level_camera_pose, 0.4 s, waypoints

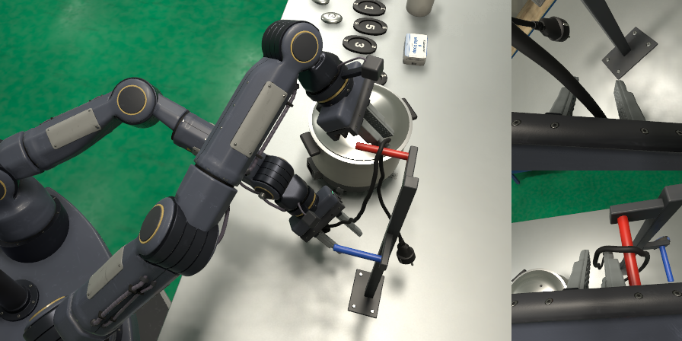R 163 729 496, 64 73 -22, -34 1 -94, 17. L 136 1086 480, 69 65 -32, -72 53 -46, 46. Base. Camera 1993, -5 85 52, 100 5 0
R541682374564573478466501406017 L534771370569565468428553454046 B500500500

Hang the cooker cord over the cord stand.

R529678383568571484470508405030 L522764376568565466427553456046
